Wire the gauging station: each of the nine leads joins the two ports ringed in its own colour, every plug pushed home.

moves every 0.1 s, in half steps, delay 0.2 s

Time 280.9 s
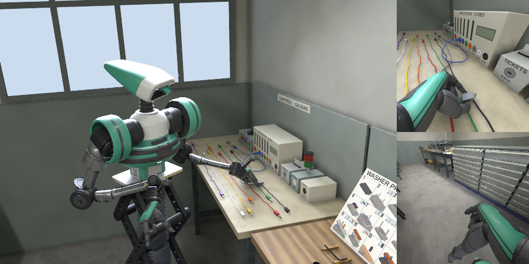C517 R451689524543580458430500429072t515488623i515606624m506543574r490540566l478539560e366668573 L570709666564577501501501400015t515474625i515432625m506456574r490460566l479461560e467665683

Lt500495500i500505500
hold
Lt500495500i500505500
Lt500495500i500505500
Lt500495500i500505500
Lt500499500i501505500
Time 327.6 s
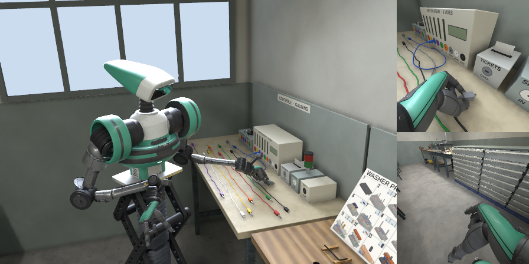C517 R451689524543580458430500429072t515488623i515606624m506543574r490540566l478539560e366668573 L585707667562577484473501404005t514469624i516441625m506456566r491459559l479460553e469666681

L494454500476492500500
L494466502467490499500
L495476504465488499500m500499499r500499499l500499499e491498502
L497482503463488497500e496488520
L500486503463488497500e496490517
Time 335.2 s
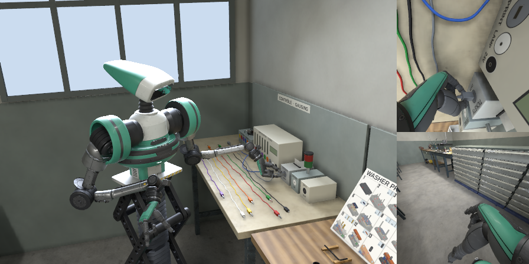C517 R451689524543580458430500429072t515488623i515606624m506543574r490540566l478539560e366668573 L601699672586515451519402502003t510466624i515440626m506455563r490457556l478458551e482667680

L520494504
L520492501
hold
L518492500
hold
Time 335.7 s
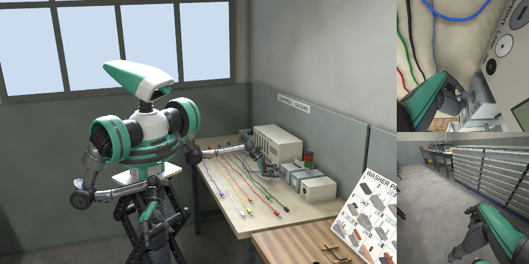C517 R450689524543580458430500429072t515488623i515606624m506543574r490540566l478539560e366668573 L602699672586516451521402505002t508464623i515439626m506455563r490457556l478458551e483667680

L518494500
Li509542477
L520494504497498497500
L521494509493496498500
L523492502493496498500
L523492493t512464481i509543475
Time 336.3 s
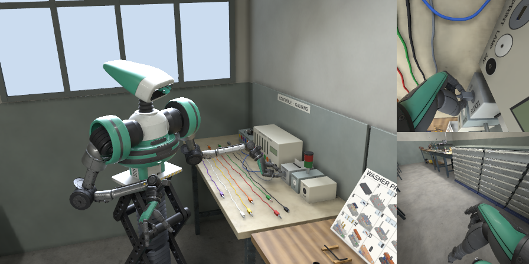C517 R450689524543580458430500429072t515488623i515606624m506543574r490540566l478539560e366668573 L602699673586515451521403507002t508464623i515438626m506455563r490457556l478458551e484667680

L523488493
L521486497
L521486503
L519486507
L518490506
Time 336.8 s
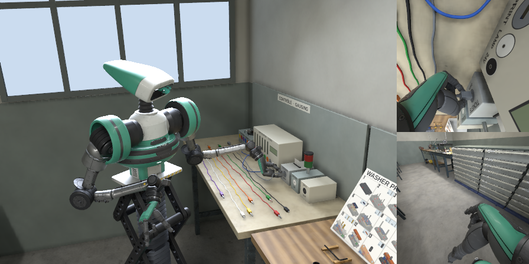C517 R451689524543580458430500429072t515488623i515606624m506543574r490540566l478539560e366668573 L603698672586515451522403509001t507461622i515436626m506455563r490457556l478458551e484667680

L517492501
L513496500501500492500
L510496499504500489500
L508496501502500490500
hold
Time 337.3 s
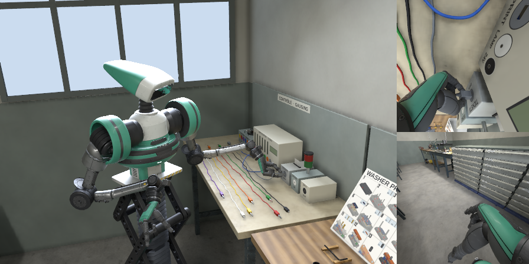C517 R451689524543580458430500429072t515488623i515606624m506543574r490540566l478539560e366668573 L603698672586514451520402509000t507460622i515435627m506455563r490457556l478458551e484667680

hold
L510494499t512468483i509546475
Lt511476489i507538483m500500502r500501501l500501501
Lt508495498i502517494m500503504r500504504l501502505
Lt507511502i500500498m500501509r500502508
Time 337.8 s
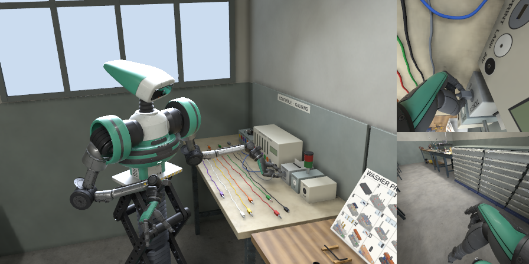C517 R451689524543580458430500429072t515488623i515606624m506543574r490540566l478539560e366668573 L602699672586512451518402508000t508460622i515435627m506455563r490457556l478458551e483668680

Lt508513502i500496499m500500506r500501505l501501507
Lt506513502i500495500m500500504r500500504
Lt502507501i500496500m500500502r500500504
Lt500501500i500499500m500500502
Lm500500502r500500503
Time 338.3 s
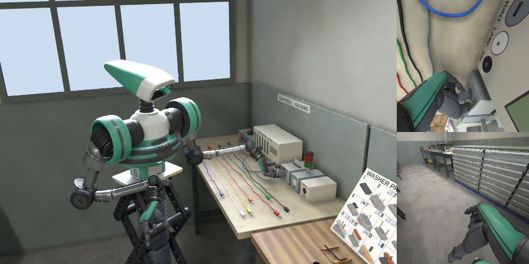C517 R451689524543580458430500429072t515488623i515606624m506543574r490540566l478539560e366668573 L604698672586511451517402508017t516476625i515431625m506457572r490460564l479461559e484668679

Lt499499500i500501500m500500502
hold
Lr500500499
hold
hold
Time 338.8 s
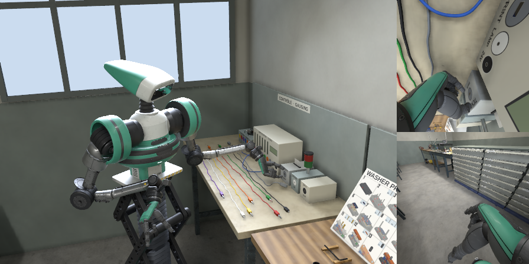C517 R451690524543580458430500429072t515488623i515606624m506543574r490540566l478539560e366668573 L604698672587511451517402508016t515475624i515431625m507457574r490460567l479461559e484668679

L485498507t500501500i500499500
L468496515502500499500
L451492516507504499500
L444488512516508500500
L456486507526512499500
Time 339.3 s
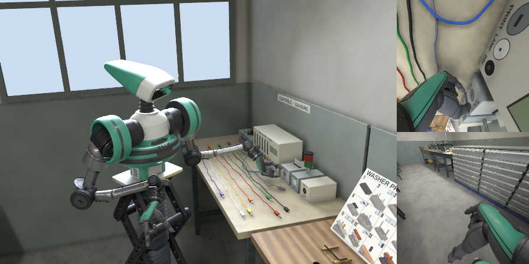C517 R451690524543580458430500429072t515488623i515606624m506543574r490540566l478539560e366668573 L598697674586512451517402506017t515476624i515430625m507457574r490460566l479461559e478668680

L472488501531514497500
L482490497534516497500e483482526
L486490496536518498500
L489488496536518498500
L489488496533516498500
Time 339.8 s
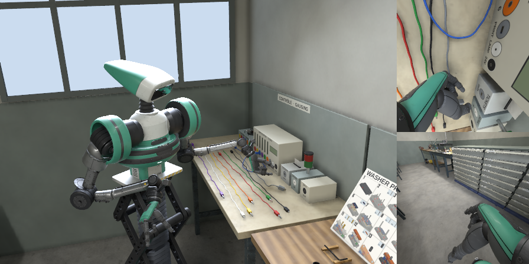C517 R451689524543580458430500429072t515488623i515606624m506543574r490540566l478539560e366668573 L590694675580525445514404477017t515476624i515430625m507457574r490460566l479461559e471664686

L488488495533516498500
L489488494536518498500
L491488492536518498500
L491488492534516497500
L489488491534516497500
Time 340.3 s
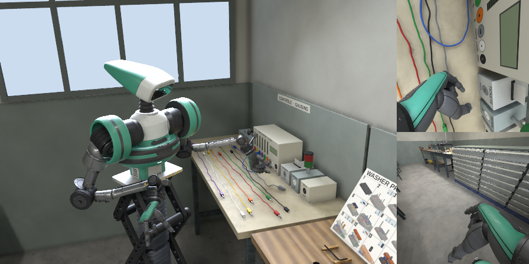C517 R451689524543580458430500429072t515488623i515606624m506543574r490540566l478539560e366668573 L587692673571541443506415447017t515476624i515430625m507457574r490460566l479461559e469660691

L491488492534516497500
L489488491534516500500
L489488491534516500500e502478524
L491488489534518497500
L491488489534518497500
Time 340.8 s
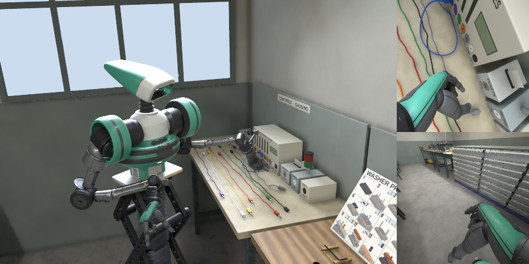C517 R451690524543580458430500429072t515488623i515606624m506543574r490540566l478539560e366668573 L583690671564556448495435424017t515476624i515430625m507457574r490460566l479461559e469655696

L492488488534516497500
L492488488536516498500
L492488488536516498500
L492488488534516500500
L491488487533516498500e513478518
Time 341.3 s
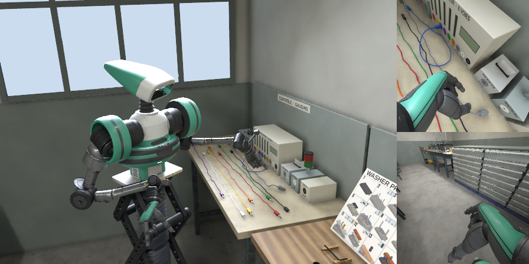C517 R451689524543580458430500429072t515488623i515606624m506543574r490540566l478539560e366668573 L581687669558570459481462409017t515476624i515430625m507457574r490460566l479461559e470651700

L491488487534518497500e514476519
L490486485534518497500e513478518
L487486482533516498500e516480515
L485482479528514499500e513486509
L483482478523510499500e504498502
